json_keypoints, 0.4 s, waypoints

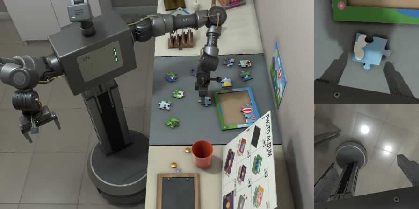R 414 -367 1358, 0 0 -100, 0 -100 0, 110. L 314 466 929, 0 0 -100, 82 -57 0, 67. Base. Camera 1416 -296 2557, -57 25 -78, 49 87 -8
{"right": {"points": [413.6, -366.5, 1478.1, 413.7, -301.6, 1358.1, 413.6, -431.6, 1358.1]}, "left": {"points": [314.1, 466.7, 1049.1, 350.0, 441.3, 929.2, 278.3, 491.4, 929.1]}, "base": [0.0, 0.0, 0.000]}

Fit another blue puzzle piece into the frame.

{"right": {"points": [413.4, -366.5, 1478.1, 413.5, -301.5, 1358.1, 413.4, -431.5, 1358.1]}, "left": {"points": [315.3, 466.9, 1033.0, 350.8, 441.7, 913.0, 278.5, 490.9, 913.1]}}
